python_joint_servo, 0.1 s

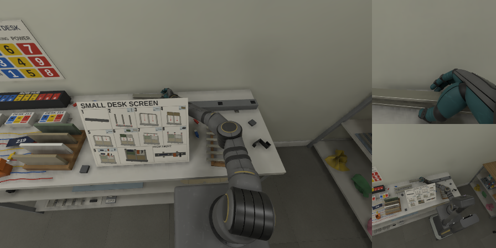R joints 13 101 78 54 25 -17 -55, 724 260 22, 33 71 -62, 94 -29 18, 43, tips 12 11 105, 17 67 106, 4 67 105. Torso joints 581. Base. Camera 14 155 694, 59 -4 -81, -6 -100 0
arm.servo_j([0.231, 1.760, 1.363, 0.935, 0.433, -0.291, -0.959])
arm.gripper.move(0.043)
arm.move_thumb(0.012, 0.011, 0.105)
arm.move_index(0.017, 0.067, 0.106)
arm.move_middle(0.004, 0.067, 0.105)
torso.move(0.581)
base.move(0.000, 0.000, 0.000)

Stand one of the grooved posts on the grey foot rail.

arm.servo_j([0.210, 1.769, 1.367, 0.906, 0.425, -0.285, -0.955])
arm.move_middle(0.004, 0.067, 0.106)
